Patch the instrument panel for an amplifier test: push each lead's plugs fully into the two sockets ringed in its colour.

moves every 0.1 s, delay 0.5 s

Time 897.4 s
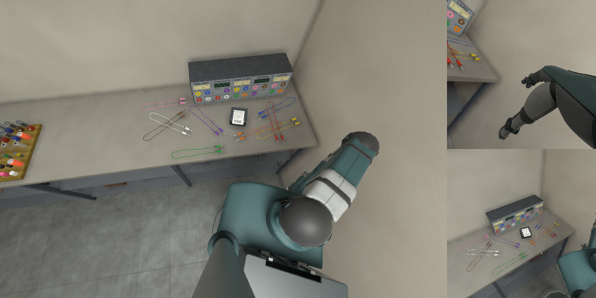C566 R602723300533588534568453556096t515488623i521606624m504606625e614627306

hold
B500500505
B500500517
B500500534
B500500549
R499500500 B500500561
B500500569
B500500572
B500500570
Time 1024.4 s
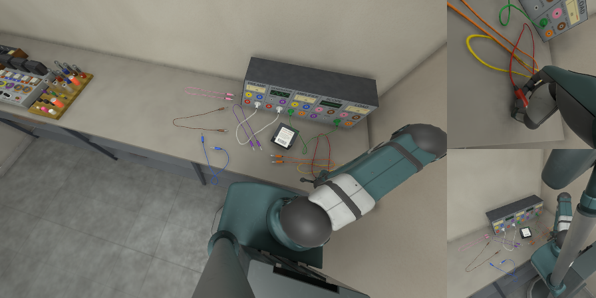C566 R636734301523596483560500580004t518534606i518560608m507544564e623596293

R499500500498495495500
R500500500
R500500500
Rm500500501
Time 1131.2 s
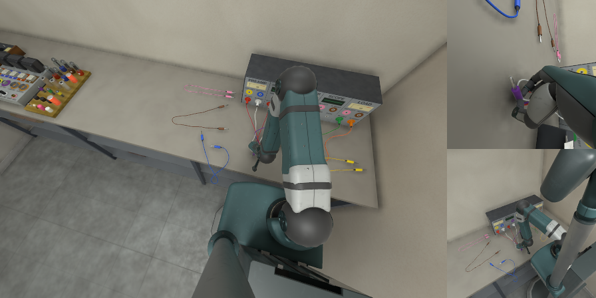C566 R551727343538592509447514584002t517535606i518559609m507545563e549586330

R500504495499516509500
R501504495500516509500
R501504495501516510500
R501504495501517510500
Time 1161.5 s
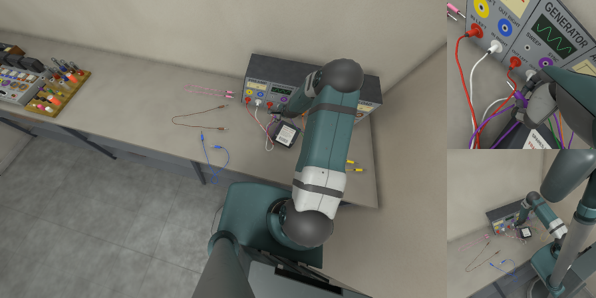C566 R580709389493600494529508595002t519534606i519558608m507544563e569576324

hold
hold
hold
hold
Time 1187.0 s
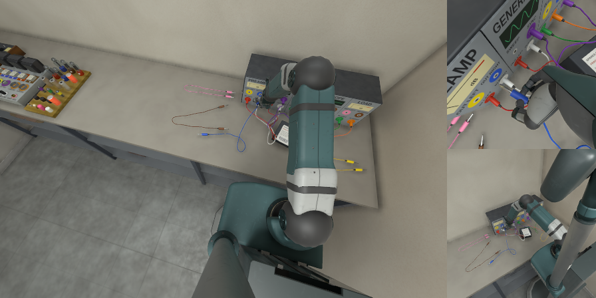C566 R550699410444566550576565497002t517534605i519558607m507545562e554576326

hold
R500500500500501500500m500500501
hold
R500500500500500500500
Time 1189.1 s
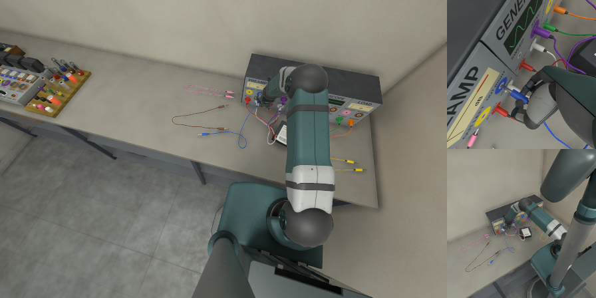C566 R553702416447564556573568491003t518534606i519558608m507546563e555583329

R502500507t503515492
Rt503517490i504484490
Rt502519489i504483490
Rt502520489i504482490
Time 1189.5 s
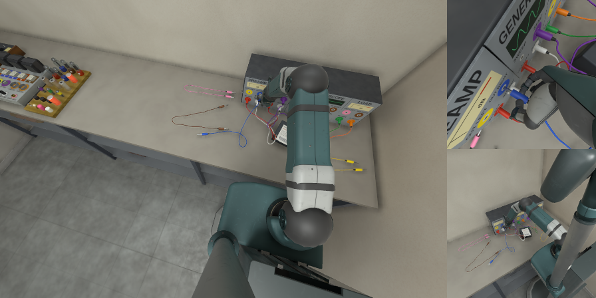C566 R554702419447562558574568495003t518534606i518558607m507546563e556584329

hold
Rt501511495i502490495
R500498500t500500499i500500499
R499498499t500498499i500502499
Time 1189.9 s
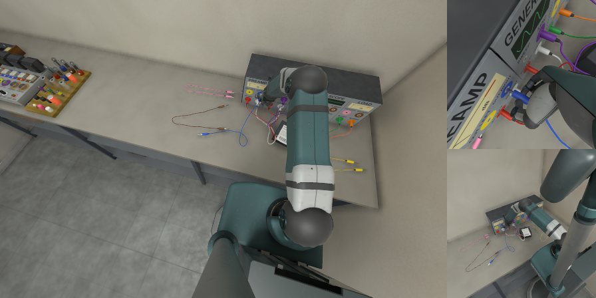C566 R554702420447562558574567495003t519534606i519557606m507546563e556585329

Rt500497499i500502499
R499499496498502501500i500501499
R498500491494507504500t500499500
R497500487490512506500
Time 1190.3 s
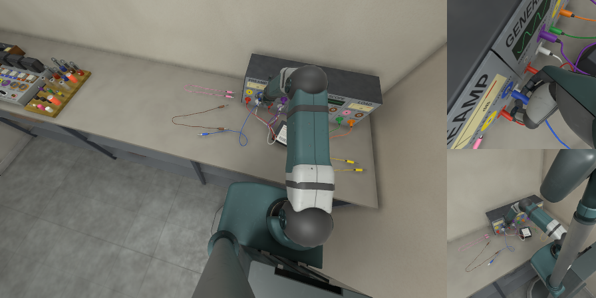C566 R554702420447562558574567495003t519533607i519557607m507546563e556585329

R497499486489513506500t500501500
R497499490492510504500t499501500i500502501m500499505
R499500495496505502500m500498507
Rm500498507
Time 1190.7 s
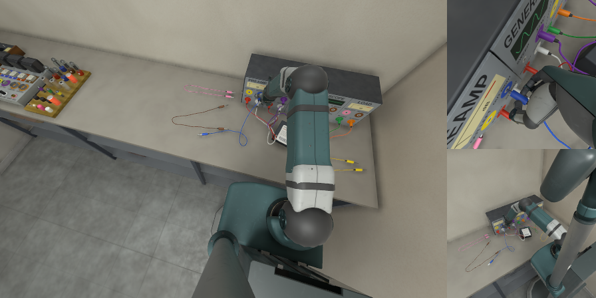C566 R553702418448562559572569490008t519530606i518560606m507546563e555584329

R500500500t499500500i500501501m499499507
hold
Rt499505500i500496500m500500504
Ri500495500
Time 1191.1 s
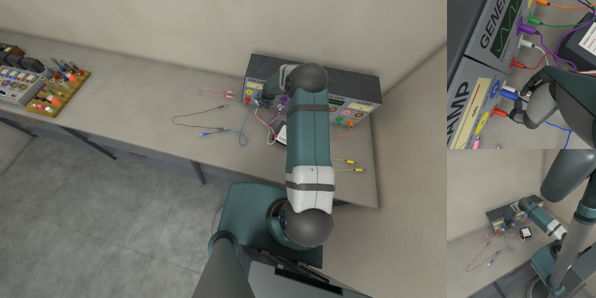C566 R553701414453566559565571472007t519531606i518561607m507545565e555582329

Ri500495500
Ri500495500
Rt500501500i501495500
Rt500497500i501495500
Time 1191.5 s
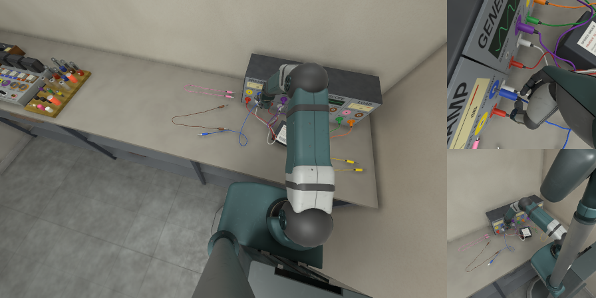C566 R553701414453566558564571472007t518531606i518562608m506543573e555582329

Rt500499499i500498499
Rt501506497i501493496m500500498
Rt501512494i502490493m500500497
Rt502513494i503489493m500500497
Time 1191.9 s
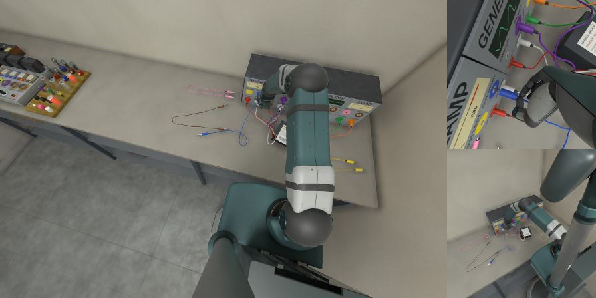C566 R553701414453566558564571472000t517536606i519556608m507543574e555582329

R501500502t502513493m500500497
R501500504m500500497
R502500508t502513493i503488493m500500497
R502500511m500500497
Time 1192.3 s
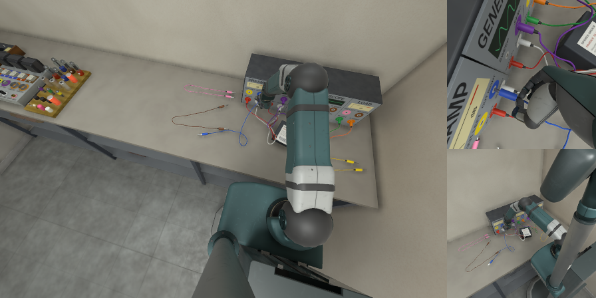C566 R553701414453566558564571472000t518536606i519553607m507543573e555582329

R503500512
R503499515m500500497
R503499518
R503499520m500500497
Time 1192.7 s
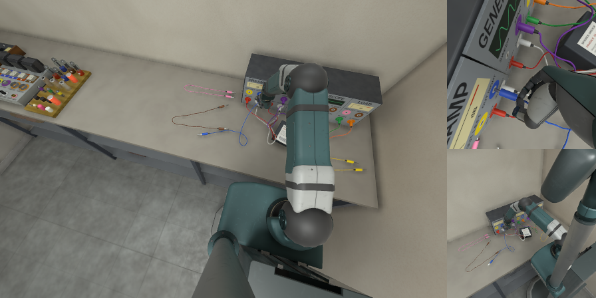C566 R553702414453566558565571472000t517536606i519553608m507543570e555583329

R503499522
R504499521501500500500
Rm500501499
R501498512
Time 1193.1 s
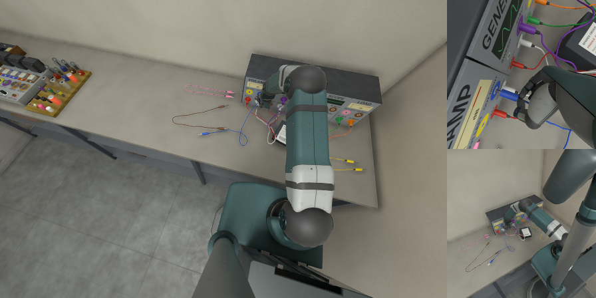C566 R554702416453567558565571471000t515537606i519553608m507543566e555585331

hold
R501499511t503512494i502490495
R500498507t503505497i501498498m500500502
R500498504t502496501i499508501m500499504
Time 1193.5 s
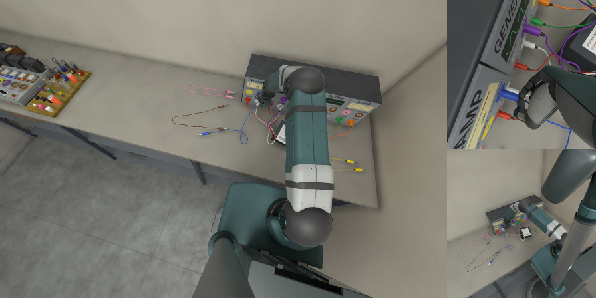C566 R554702419453567558564571471000t516536606i519552607m507544564e556586331

R499499502t502491501i498513501m499499509
R500499500t502490501i498514501m499500509
R499499498t502490502
R500497495t501495500i500503500m500500502
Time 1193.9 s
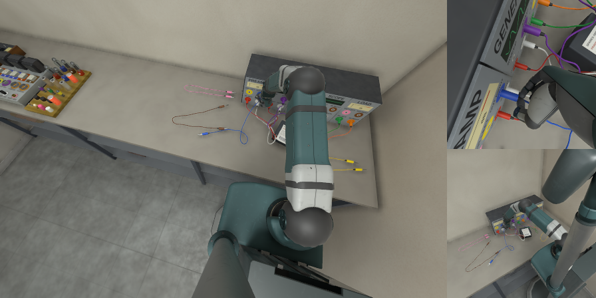C566 R554702418453567558564571471000t516536606i519553607m507544564e556586331

R504493491500501500500t499500500i500499500m500500501
R507491489t500502499
R504493493t500502500
R501498498t500501500
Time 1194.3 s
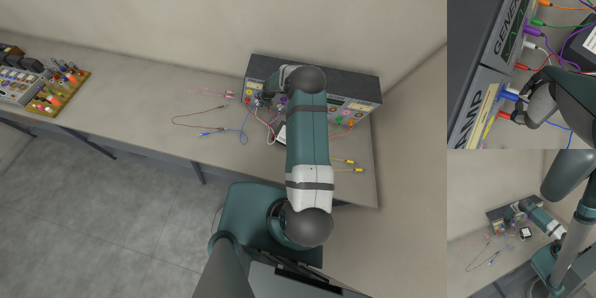C566 R554701417453566558564571472013t518527607i517567607m506544573e555585329

hold
hold
R501497493i500499500
R500495485t500503499i500497499m500500499
